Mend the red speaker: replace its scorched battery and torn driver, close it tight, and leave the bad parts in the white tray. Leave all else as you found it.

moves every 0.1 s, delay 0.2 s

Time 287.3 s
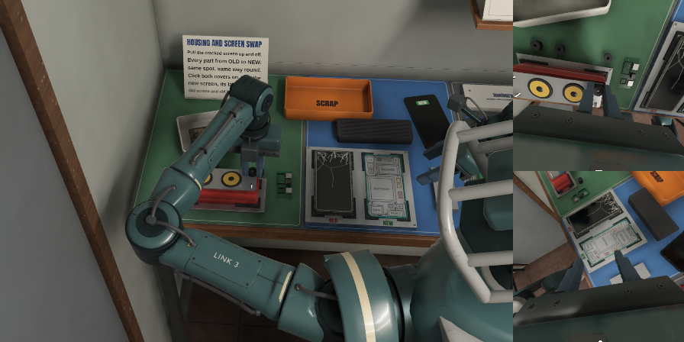C550 R580721429445581521536500593057e684669420 L497739440500600500598500480017e460696376

L499500500501512501500
hold
hold
L499500500500505501500
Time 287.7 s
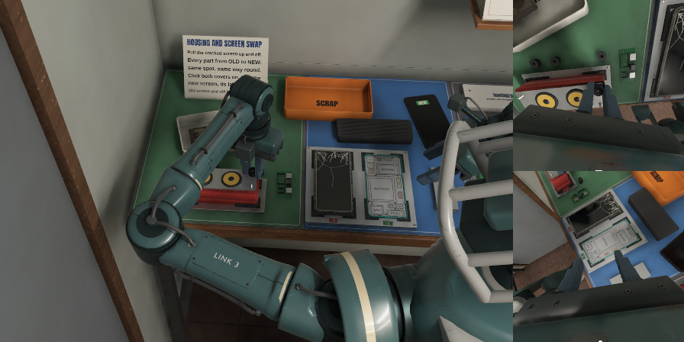C550 R580721429445581521536500593057e684669420 L497739440500600500591500459017e460696376

L499500500500511501500
L499500500500513501500
L499500500500512501500
L499500500500508501500
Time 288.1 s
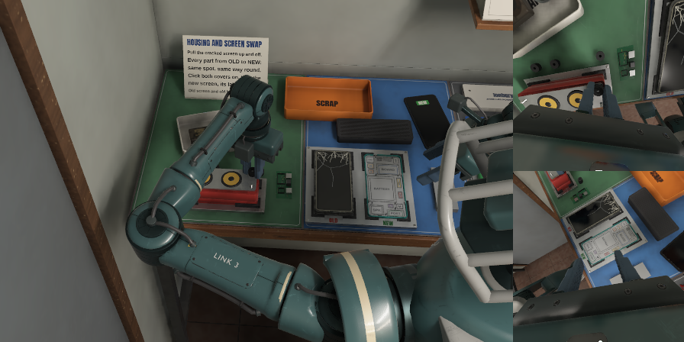C550 R580721429445581521536500593057e684669420 L497739440500600500586500450017e460696376

hold
hold
L499500500501479500510
L499500500501457500505
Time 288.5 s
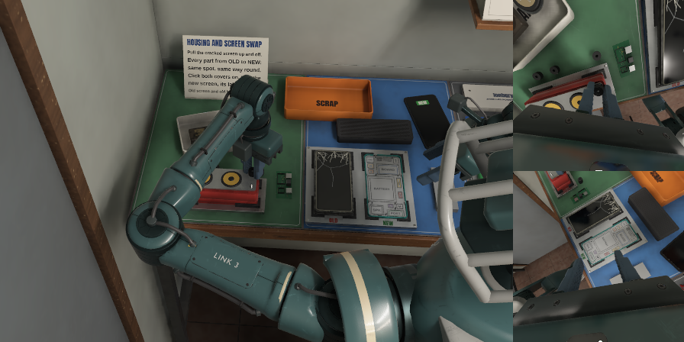C550 R580721429445581521536500593057e684669420 L497739440500600500581500442017e460696376

L500500500500448500500
L500500500500448500500e500497500
L500500500500448500500
L500500500500449500500
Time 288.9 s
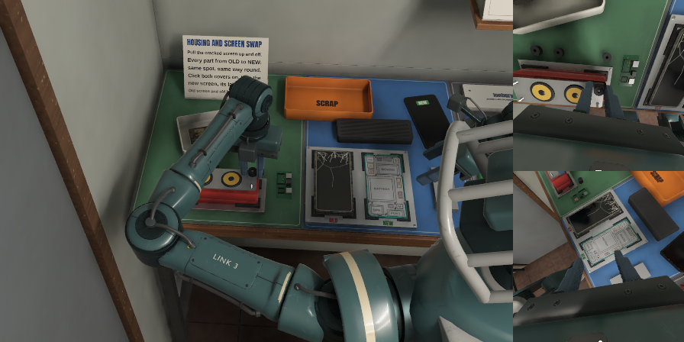C550 R580721429445581521536500593057e684669420 L497739440500600500600500499022e460696376

L501500500500448499500
L500500500500448499500e500499500
L500500500500448500500
L500500500500449500500
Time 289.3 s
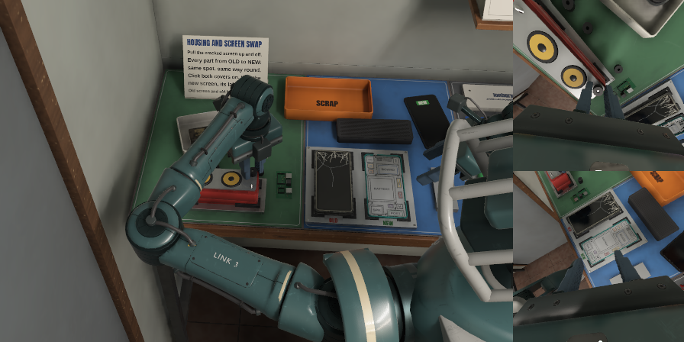C550 R580721429445581521536500593057e684669420 L497739440500600500572500569022e460696376

L500500500500448500500e500496499
L500500500500448500500
L500500500501449500500
L500500500501452499500
